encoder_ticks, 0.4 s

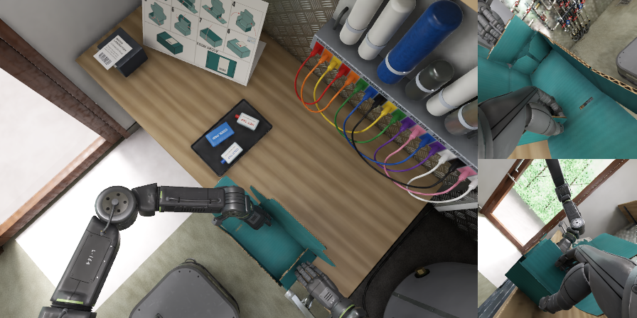R joints 58 45 -64 85 119 -60 -73, 529 -118 108, 8 34 -94, -4 94 33, 57, tips 13 5 105, 18 74 105, 3 75 105, -10 75 102, -24 77 91. L joints 71 36 -90 81 91 -53 -48, 549 118 14, 12 19 -97, -7 98 19, 0, tips 6 -32 104, 19 -41 100, 4 -42 95, -9 -103 97, -24 -88 86. Torso joints 705. Base. Camera 492 118 1059, 16 15 -98, 70 -72 0
2708,2563,1321,3012,3396,1367,1214,57,13,5,105,18,74,105,3,75,105,-10,75,102,-24,77,91,2858,2456,1020,2970,3083,1449,1497,0,6,-32,104,19,-41,100,4,-42,95,-9,-103,97,-24,-88,86,705,0,0,2048

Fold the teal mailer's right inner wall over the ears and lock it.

2746,2475,1230,3014,3247,1426,1345,58,13,4,105,18,75,105,3,75,105,-10,75,102,-24,77,91,2855,2439,1013,2942,3088,1433,1479,0,2,-70,80,16,-30,94,4,-33,92,-1,-94,101,-24,-88,86,705,0,0,2048
